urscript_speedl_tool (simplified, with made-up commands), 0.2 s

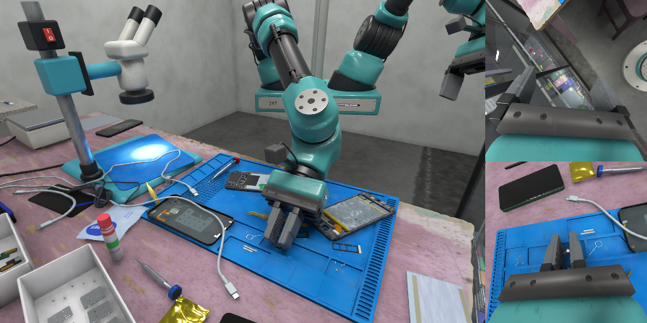R 44 311 324, -44 56 -70, -84 1 54, 15. L 471 154 569, -34 86 -38, -13 36 92, 94. Camera 336, -2 47 88, 100 5 0

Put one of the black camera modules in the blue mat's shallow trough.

right: speedl(in_tool([0.023, 0.000, -0.015, 0.00, 0.00, 0.00]), a=5)
right: rq_move(194)
left: speedl(in_tool([0.000, 0.000, 0.000, 0.00, 0.00, 0.00]), a=5)
left: rq_move(0)
